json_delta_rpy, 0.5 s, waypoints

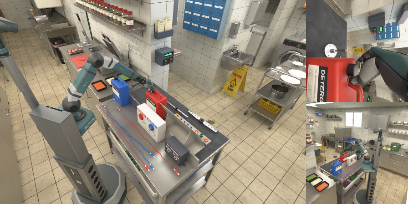R 600 -382 270, 3 -56 -83, 100 5 0, 31, tips 15 15 124, 15 79 125, 6 44 74. Base. Camera -549 -802 1138, 72 26 -64, 34 -94 1

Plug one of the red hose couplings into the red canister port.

{"arm": {"position": {"x": -0.7, "y": -3.0, "z": -4.9}, "rotation": {"roll": 0.0, "pitch": -0.1, "yaw": -0.1}, "grip": 0.38, "thumb": {"thumb_x": 0.0, "thumb_y": -4.1, "thumb_z": 0.2}, "index": {"index_x": -0.4, "index_y": 3.7, "index_z": 0.2}, "middle": {"middle_x": 0.0, "middle_y": 0.2, "middle_z": 0.3}}, "base": {"forward": 0.2, "left": 0.0, "turn_left": 0.0}}
